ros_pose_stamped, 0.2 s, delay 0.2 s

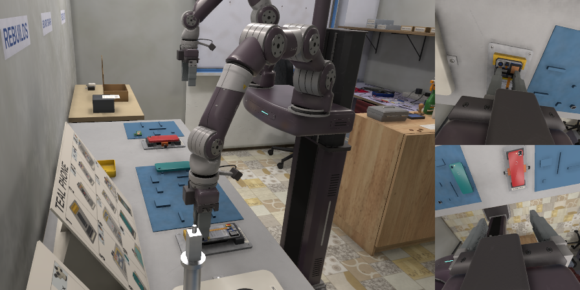R 345 -227 283, 0 0 -100, 0 -100 0, 94. L 467 407 42, 0 0 -100, -1 -100 0, 25. Base. Camera 690 1092 534, -32 -88 -35, -94 32 6
right_pose: {position: {x: 0.3451, y: -0.2272, z: 0.2835}, orientation: {x: 1.000, y: 0.000, z: -0.001, w: 0.000}}
right_gripper: {position: 0.0940}
left_pose: {position: {x: 0.4674, y: 0.4072, z: 0.0419}, orientation: {x: -1.000, y: 0.003, z: -0.001, w: 0.001}}
left_gripper: {position: 0.0255}
base: {forward: 0.0000, left: 0.0000, turn_left: 0.000}

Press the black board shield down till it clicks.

right_pose: {position: {x: 0.3439, y: -0.2284, z: 0.2836}, orientation: {x: 1.000, y: 0.000, z: -0.001, w: 0.000}}
left_pose: {position: {x: 0.4650, y: 0.4059, z: 0.0245}, orientation: {x: -1.000, y: 0.003, z: -0.002, w: 0.001}}
